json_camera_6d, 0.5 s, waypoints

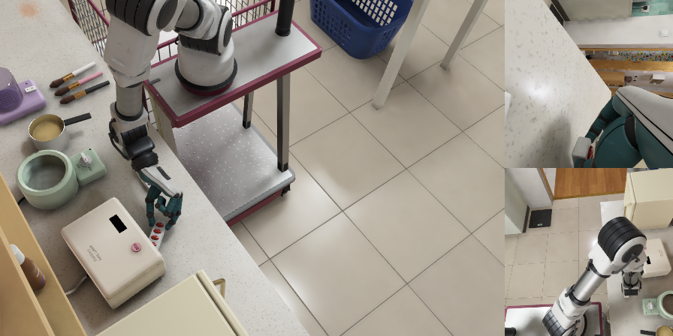R -219 132 1189, -21 97 9, 98 21 -5, 12, tips 15 28 124, 15 65 125, 6 45 63, -10 42 56. Camera 1121, 6 -54 -84
{"arm": {"position": [-0.219, 0.132, 1.189], "rotation": [0.071, -0.073, 0.995, 0.976, 0.212, -0.054], "gripper": 0.012, "thumb": [0.015, 0.028, 0.124], "index": [0.015, 0.065, 0.125], "middle": [0.006, 0.045, 0.063], "ring": [-0.010, 0.042, 0.056]}}

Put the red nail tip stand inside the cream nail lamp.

{"arm": {"position": [-0.239, 0.154, 1.180], "rotation": [0.284, 0.021, 0.959, 0.821, 0.512, -0.254], "gripper": 0.000, "thumb": [0.016, 0.044, 0.119], "index": [0.018, 0.049, 0.120], "middle": [0.006, 0.045, 0.063], "ring": [-0.010, 0.042, 0.056]}}
